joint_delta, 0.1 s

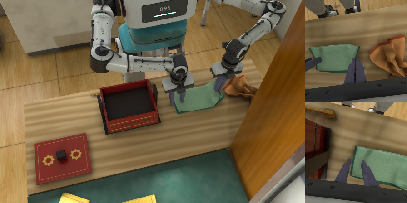R joints 94 17 -101 98 92 -78 80, 421 -18 19, 0 3 -100, -1 100 3, 36. L joints 86 47 -85 109 91 -88 62, 431 173 57, -1 -10 -99, 0 99 -10, 2. Torso joints 249. Base. Camera 1152 -358 1227, -53 16 -84, 28 96 1

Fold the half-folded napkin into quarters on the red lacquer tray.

R489500494497488509499500 L500500500499500500499498 B500500500
